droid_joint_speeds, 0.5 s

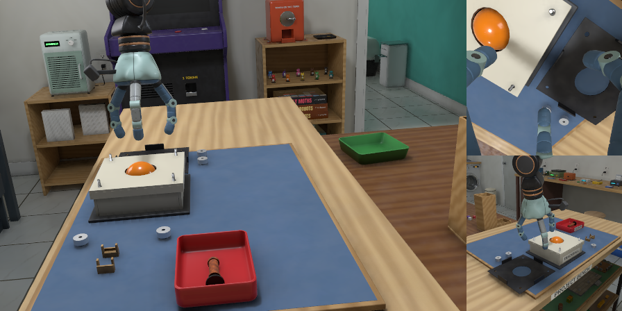R joints -22 25 99 -19 55 -57, 453 131 109, 0 -23 -97, 0 97 -23, 99, tips 0 -64 147, 47 27 147, -47 27 147. Torso joints 256. Base. Camera 583 -799 388, 4 94 -35, 100 -7 -6

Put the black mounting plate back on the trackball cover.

[-0.31, 0.22, -0.32, -0.17, 0.33, 0.35, 0.58, 0.000, 0.029, 0.000, -0.031, -0.018, 0.000, 0.032, -0.018, 0.000, 0.000, 0.000, 0.000, 0.000]
